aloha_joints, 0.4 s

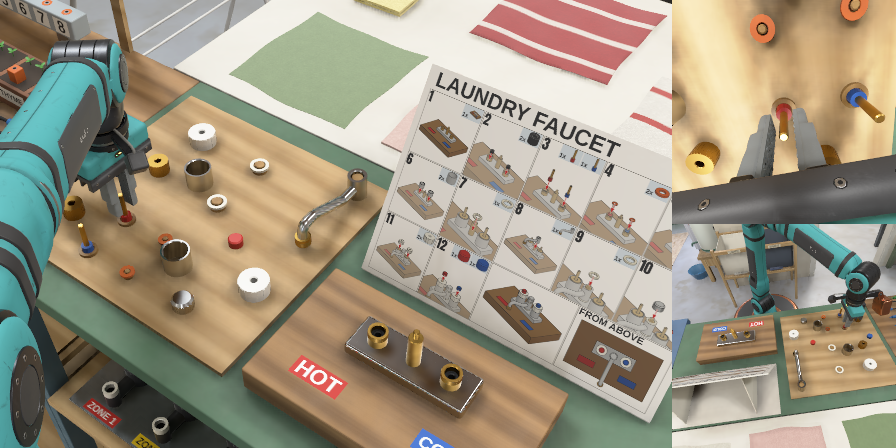R joints -32 4 103 0 73 -51, 595 334 49, 0 0 -100, -99 13 0, 19. Camera 4 -327 873, 61 32 -72, 47 -88 0
[-0.559, 0.073, 1.790, -0.002, 1.275, -0.882, 0.17]

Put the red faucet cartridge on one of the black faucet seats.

[-0.558, 0.074, 1.790, -0.002, 1.276, -0.883, 0.00]
